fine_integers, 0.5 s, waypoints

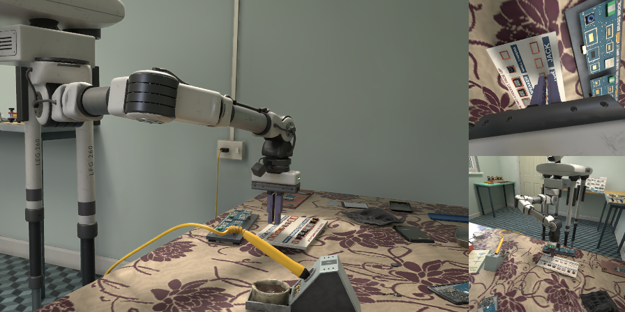R 665 306 49, 0 0 -100, -97 -25 0, 6. Base. Camera 1211 -631 332, -58 81 -12, 81 59 4
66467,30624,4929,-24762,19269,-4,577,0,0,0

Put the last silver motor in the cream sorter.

67302,31365,3726,-24618,19351,-81,0,0,22,1
